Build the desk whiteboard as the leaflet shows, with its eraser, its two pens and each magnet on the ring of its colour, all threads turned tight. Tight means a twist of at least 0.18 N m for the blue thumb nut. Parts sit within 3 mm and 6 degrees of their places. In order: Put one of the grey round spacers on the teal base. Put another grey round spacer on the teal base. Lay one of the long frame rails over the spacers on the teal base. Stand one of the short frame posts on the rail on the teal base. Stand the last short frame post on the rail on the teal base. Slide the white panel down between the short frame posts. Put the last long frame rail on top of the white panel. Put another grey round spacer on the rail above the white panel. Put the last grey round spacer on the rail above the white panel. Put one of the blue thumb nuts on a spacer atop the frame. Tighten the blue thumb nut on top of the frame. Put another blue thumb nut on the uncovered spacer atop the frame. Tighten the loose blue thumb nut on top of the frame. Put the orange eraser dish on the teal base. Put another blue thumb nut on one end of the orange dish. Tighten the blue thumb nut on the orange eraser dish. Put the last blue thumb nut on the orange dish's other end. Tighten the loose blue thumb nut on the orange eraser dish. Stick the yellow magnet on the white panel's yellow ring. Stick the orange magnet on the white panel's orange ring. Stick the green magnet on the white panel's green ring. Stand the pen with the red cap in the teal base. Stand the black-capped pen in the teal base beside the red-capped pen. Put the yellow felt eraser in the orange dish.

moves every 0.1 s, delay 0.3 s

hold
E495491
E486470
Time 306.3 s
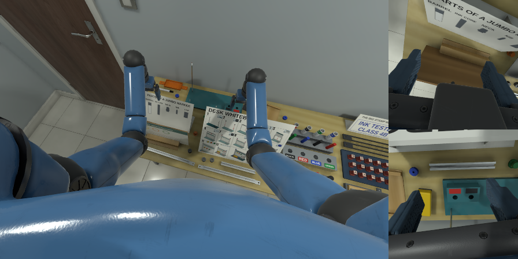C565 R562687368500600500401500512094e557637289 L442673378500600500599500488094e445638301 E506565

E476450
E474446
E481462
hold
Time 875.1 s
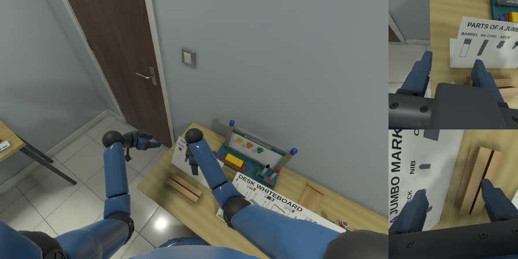C552 R503697347506599492483493402080e535645280 L450676373554570546571491430062e438650270 E500552

hold
hold
hold
hold
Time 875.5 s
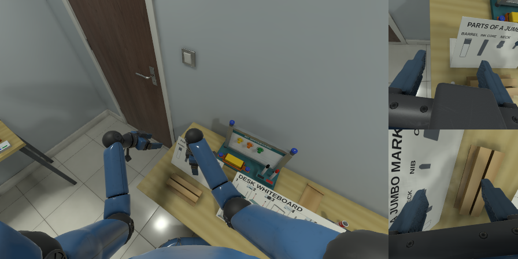C552 R503697347506599492483493402080e535645280 L450676373554570546571491430080e438650270 E500552

hold
hold
hold
hold
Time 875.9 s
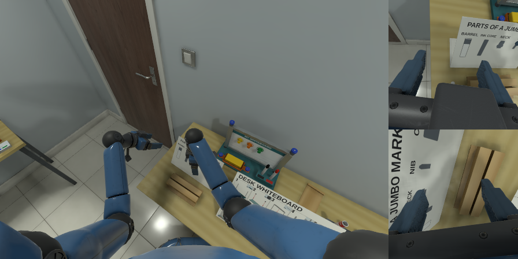C552 R503697347506599492483493402080e535645280 L450676373554570546571491430080e438650270 E500552

hold
hold
hold
hold
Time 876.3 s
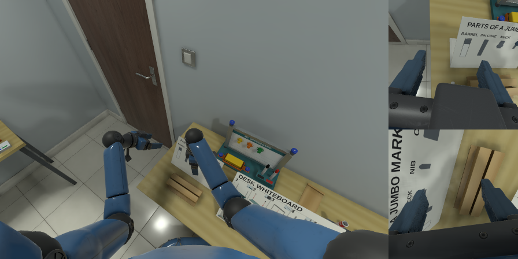C552 R503697347506599492483493402080e535645280 L450676373554570546571491430080e438650270 E500552

done
